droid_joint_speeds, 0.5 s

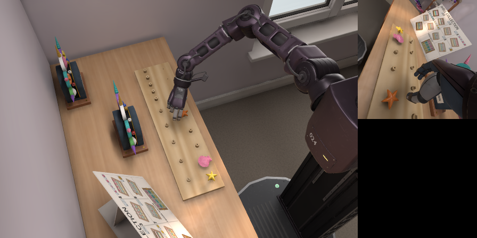R joints 16 83 -50 84 -46 39 85, 381 -416 83, 12 -4 -99, 54 84 3, 42, tips 12 12 105, 20 67 105, 5 67 106, -9 34 55, -18 33 50. Torso joints 711. Base. Camera 639 297 1215, -18 -51 -84, -94 34 0

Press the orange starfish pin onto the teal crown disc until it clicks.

[-0.10, 0.02, -0.01, -0.15, 0.26, 0.12, -0.05, 0.48, 0.000, 0.000, 0.000, 0.000, 0.000, 0.000, 0.000, 0.000, 0.000, 0.000, 0.000, 0.000, 0.000, 0.000, 0.000, 0.000, 0.000, 0.000, 0.000]
